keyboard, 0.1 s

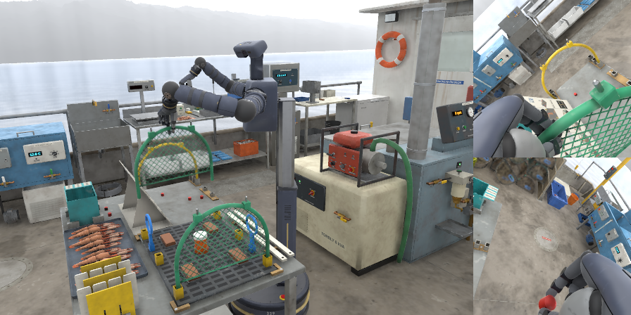R -336 254 2261, 0 100 0, -100 0 -6, 5, tips 15 33 124, 15 61 125, 7 45 64, -10 41 58, -22 41 52. L -300 332 1527, -1 100 3, 39 3 -92, 0, tips 18 -49 121, 22 -65 128, 4 -60 128, -10 -40 66, -21 -39 60. Base. Camera 829, -1 29 96, 100 3 0

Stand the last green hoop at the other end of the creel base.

R> x5 L> d2 f23 s3
